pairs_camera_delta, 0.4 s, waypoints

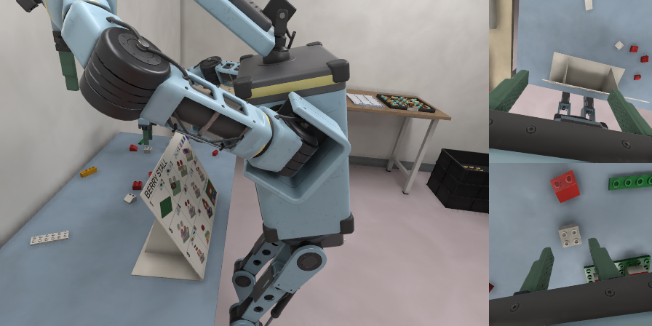R -441 -108 1414, -10 88 47, 0 -47 88, 49. L -332 -181 650, -9 88 47, 1 -47 88, 110. Base. Camera 681, 9 -88 -47

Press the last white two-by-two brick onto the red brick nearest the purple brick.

R: position x=-5 y=+14 z=+6 rotation rx=+0.0 ry=+0.2 rz=+0.7 | L: position x=+0 y=+0 z=+0
